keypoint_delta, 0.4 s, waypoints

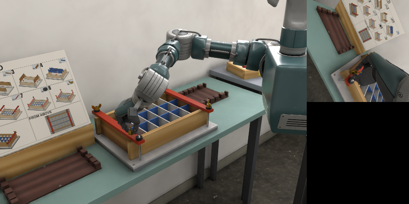R -91 529 894, 11 97 23, -90 -1 44, 3, tips 16 34 124, 16 60 126, 7 44 67, -10 42 59, -21 40 54. Base. Camera 660, -1 43 90, 100 3 0

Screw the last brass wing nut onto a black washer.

R525505510496500504503500498t500506498i501493498m500500499r500500499l500500499 B500500500
